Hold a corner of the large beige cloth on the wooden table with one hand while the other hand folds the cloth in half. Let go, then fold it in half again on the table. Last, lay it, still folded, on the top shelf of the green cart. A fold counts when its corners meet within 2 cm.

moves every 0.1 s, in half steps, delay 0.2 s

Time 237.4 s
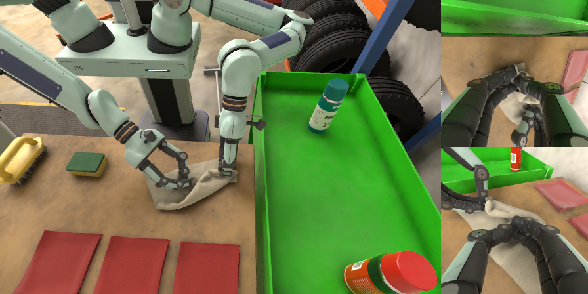C554 R466630319571557460451500413000t500497674i515504677m485504677e355530370 L496631329490590457497457410000t500510676i515493678m485494678e553584431

R485500504
R483500504
R484500502
R484500502
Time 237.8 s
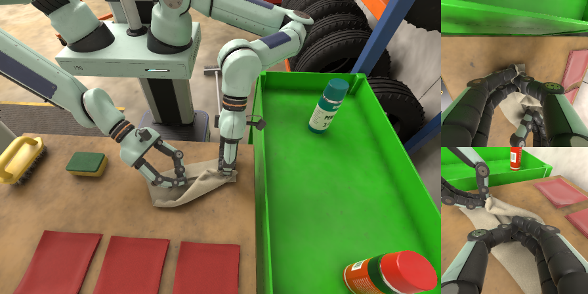C554 R463630320571557460451500413000t500497674i515504677m485504677e351530370 L496631329490590457497457410000t500510676i515493678m485494678e553584431

R484500502
R484500502
R484500502
R486500503
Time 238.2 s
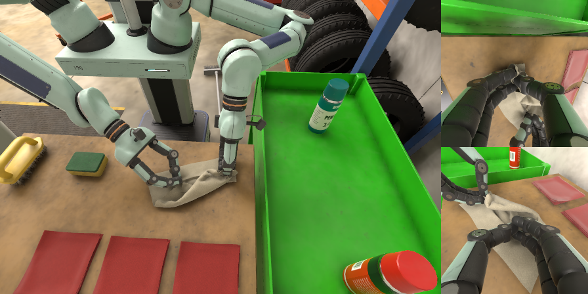C554 R459630320571557460451500413000t500497674i515504677m485504677e348530370 L496631329490590457497457410000t500510676i515493678m485494678e553584431

R486500503
R488500502
R493500501
R497500501
